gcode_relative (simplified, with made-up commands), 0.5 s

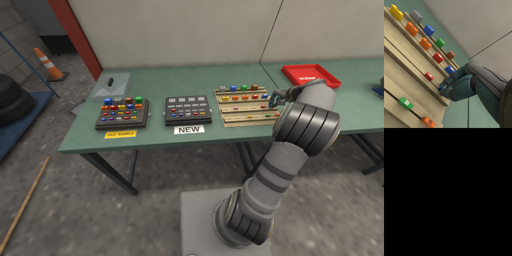R 502 -281 30, 10 0 -99, 99 0 10, 1, tips 12 32 104, 21 45 106, 5 46 105. Base. Camera 15 152 505, 62 -5 -78, -8 -100 0

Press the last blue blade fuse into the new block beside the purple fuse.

G91 G1 X-0.8 Y29.6 Z44.6 A0.0 B0.0 C0.0 S0.0
M100 (thumb) 0.8 -1.0 0.2
